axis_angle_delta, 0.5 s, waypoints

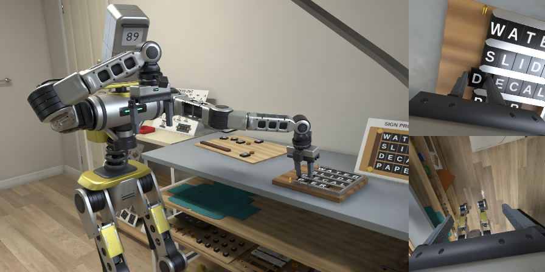R 386 -120 307, 0 0 -100, 0 -100 0, 110. L 568 445 36, 0 21 -98, 100 -2 0, 40. Base. Camera 1195 -724 519, -68 69 -24, 71 70 -4

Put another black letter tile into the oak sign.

right position: 0.0 0.0 0.0
left position: -2.8 0.1 2.3; rotation: -1.00 -0.02 0.00 6.1
base: 0.0 0.0 0.0
